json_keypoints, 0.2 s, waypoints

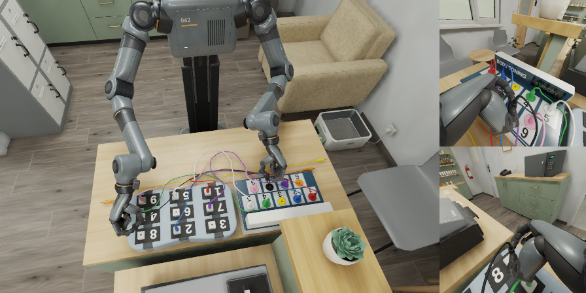R 764 -333 116, 53 40 -75, 48 -87 -12, 1, tips 17 34 107, 25 56 110, 6 45 63, -14 43 56. L 656 163 113, 46 -49 -75, -61 -78 14, 1, tips 17 -34 108, 25 -56 110, 6 -46 62, -14 -43 56. Base. Camera 1006 -110 945, -53 12 -84, 18 98 3
{"right": {"points": [700.1, -380.8, 206.0, 758.7, -324.0, 117.3, 768.6, -341.9, 114.9], "thumb": [16.6, 33.5, 107.5], "index": [24.8, 56.3, 109.5], "middle": [5.6, 44.9, 62.8], "ring": [-13.6, 43.3, 56.2]}, "left": {"points": [601.6, 221.2, 202.5, 649.9, 154.7, 114.5, 662.7, 171.1, 111.6], "thumb": [16.7, -33.6, 107.6], "index": [24.8, -56.3, 109.7], "middle": [5.6, -45.7, 62.4], "ring": [-13.6, -42.7, 56.1]}, "base": [0.0, 0.0, 0.000]}

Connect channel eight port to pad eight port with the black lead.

{"right": {"points": [700.5, -380.8, 198.2, 758.7, -324.3, 109.3, 768.5, -341.6, 106.9], "thumb": [19.0, 41.9, 104.2], "index": [23.8, 47.5, 104.3], "middle": [5.6, 44.9, 62.7], "ring": [-13.4, 42.7, 56.5]}, "left": {"points": [601.1, 220.3, 194.8, 649.9, 154.7, 106.4, 662.7, 171.1, 103.7], "thumb": [19.1, -42.4, 103.8], "index": [23.8, -47.0, 104.1], "middle": [5.6, -45.2, 62.7], "ring": [-13.4, -42.1, 56.5]}, "base": [0.0, 0.0, -0.001]}
